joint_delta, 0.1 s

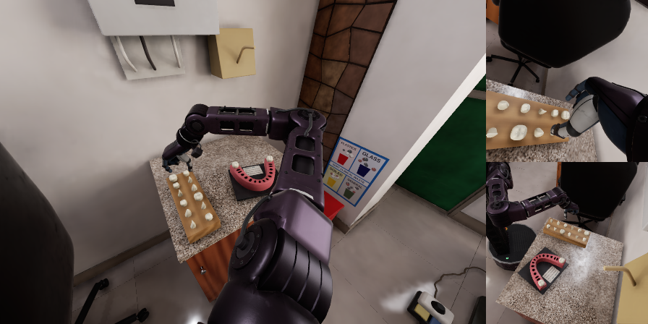R joints 37 97 -32 114 94 -54 -7, 421 -378 187, 6 -12 -99, 90 43 0, 35, tips 13 6 104, 13 70 105, 5 37 62, -9 34 56, -18 33 50. Torso joints 569. Base. Head -69 39. Camera 81 -83 541, 28 -72 -63, -93 -37 0

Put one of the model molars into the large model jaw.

R503557344508629654186484t501517498i501483498m500500498r500500498l500500498 T501 B500500500
